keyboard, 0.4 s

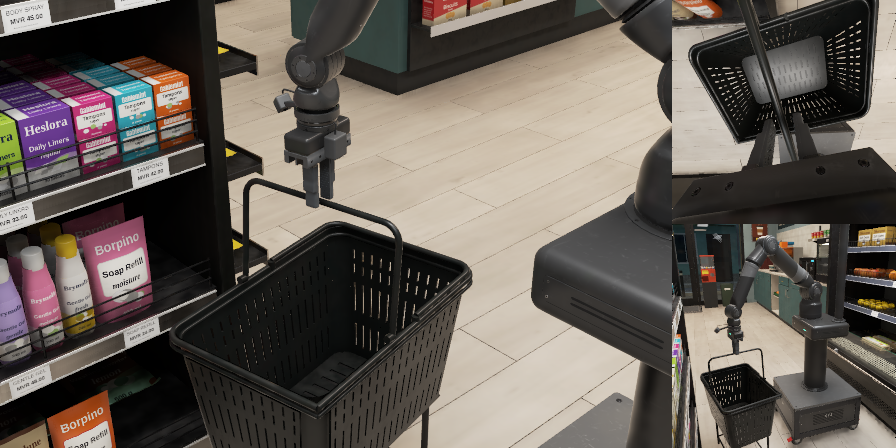R -36 673 1353, 1 100 1, 60 -1 80, 27. Camera 1386, -1 47 88, 100 2 0

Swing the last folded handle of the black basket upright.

> d33 r20 w44
